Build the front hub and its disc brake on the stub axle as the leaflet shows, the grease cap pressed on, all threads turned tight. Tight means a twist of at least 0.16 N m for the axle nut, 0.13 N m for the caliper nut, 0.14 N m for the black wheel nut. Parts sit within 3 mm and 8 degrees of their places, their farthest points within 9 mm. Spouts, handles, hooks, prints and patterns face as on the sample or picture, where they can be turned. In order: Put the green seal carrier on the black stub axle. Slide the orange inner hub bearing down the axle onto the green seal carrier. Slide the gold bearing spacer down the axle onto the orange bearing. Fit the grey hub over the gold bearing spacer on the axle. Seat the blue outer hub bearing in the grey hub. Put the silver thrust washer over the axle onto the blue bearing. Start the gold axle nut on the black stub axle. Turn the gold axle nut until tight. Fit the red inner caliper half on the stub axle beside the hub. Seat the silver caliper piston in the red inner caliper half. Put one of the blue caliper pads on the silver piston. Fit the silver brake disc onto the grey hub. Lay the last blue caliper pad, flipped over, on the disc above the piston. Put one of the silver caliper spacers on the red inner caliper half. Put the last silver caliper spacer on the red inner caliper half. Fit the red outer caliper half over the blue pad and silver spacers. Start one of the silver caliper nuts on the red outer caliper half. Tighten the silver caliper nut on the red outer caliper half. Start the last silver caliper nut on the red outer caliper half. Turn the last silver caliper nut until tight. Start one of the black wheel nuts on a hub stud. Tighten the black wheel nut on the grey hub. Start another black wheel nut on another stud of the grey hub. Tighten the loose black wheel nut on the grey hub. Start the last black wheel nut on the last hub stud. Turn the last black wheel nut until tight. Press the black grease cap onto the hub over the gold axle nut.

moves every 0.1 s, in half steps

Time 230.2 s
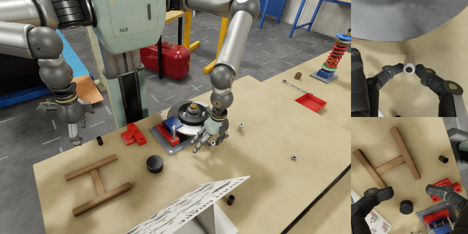C543 R417630368500600500484500599047t500467629i523603629m500532630r477602629e347545376 L536664391500600500597500524015t500517644i523414642m500484646r477414641e555552450

L492446506500508500500r500507504
L480430512500518502500
L466418521500530502500
L447418531500548500500e494436508
L429428540500564500500e484434502
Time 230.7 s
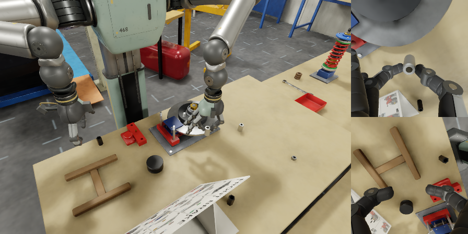C543 R417630368500600500484500599047t500467629i523603629m500532630r477602629e347545376 L526645395500600499600500495015t500517644i523411640m500484646r477420645e556538453

L419442544502574500500
L415454546502576500500
L415464546502578500500
L417472544502576500500
L417480546502576502500e462470481
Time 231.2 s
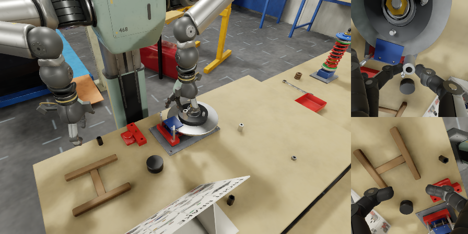C543 R417630368500600500484500599047t500467629i523603629m500532630r477602629e347545376 L503634407501600500571500430015t500517644i523411640m500484646r477420645e550526452

L417486544500576502500e459472479
L417492544500574500500e457480475
L421496542502570500500e455486473
L435502536502560502500e459490477
L449508529500548502500e465498479
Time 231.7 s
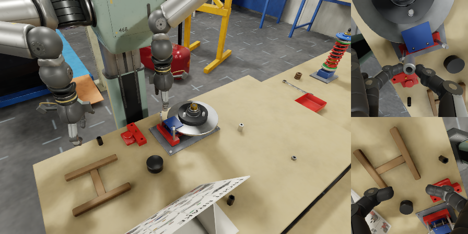C543 R417630368500600500484500599047t500467629i523603629m500532630r477602629e347545376 L482633417500600500515500401015t500517644i523411640m500484646r477420645e538520445

L470512519500528500500
L486514510500512500500
hold
L500502504500500502500
hold
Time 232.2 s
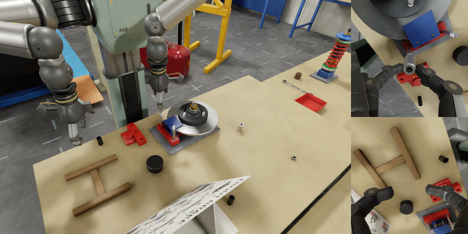C543 R417630368500600500484500599047t500467629i523603629m500532630r477602629e347545376 L479636419500600500506500400015t500517644i523411640m500484646r477420645e535521443

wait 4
L500500502
hold
hold
hold
L498502502504500498500
